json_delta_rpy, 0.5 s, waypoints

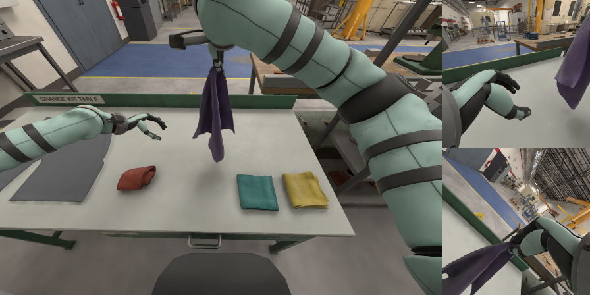R 564 12 596, 34 0 -94, 94 0 34, 0, tips 10 32 105, 18 38 104, 4 41 106. L 533 220 383, -3 -67 -74, -100 6 -2, 44, tips 12 -11 104, 18 -67 105, 3 -68 105. Base. Head 0 42. Camera 142 2 751, 65 0 -76, 0 -100 0

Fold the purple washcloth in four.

{"right": {"position": {"x": -0.7, "y": -0.2, "z": -0.5}, "thumb": {"thumb_x": 8.5, "thumb_y": 40.5, "thumb_z": -25.1}, "index": {"index_x": -4.9, "index_y": -23.9, "index_z": -15.9}, "middle": {"middle_x": 0.9, "middle_y": -15.1, "middle_z": -9.2}}, "left": {"position": {"x": 0.1, "y": -36.1, "z": 1.7}, "rotation": {"roll": -12.5, "pitch": 2.0, "yaw": 3.4}, "grip": 0.55, "thumb": {"thumb_x": 0.0, "thumb_y": 0.5, "thumb_z": 0.0}, "index": {"index_x": -0.1, "index_y": 1.1, "index_z": 0.0}, "middle": {"middle_x": 0.0, "middle_y": -0.4, "middle_z": 0.0}}, "base": {"forward": -0.3, "left": -0.1, "turn_left": 0.0}, "head": {"pan": -0.2, "tilt": 0.0}}
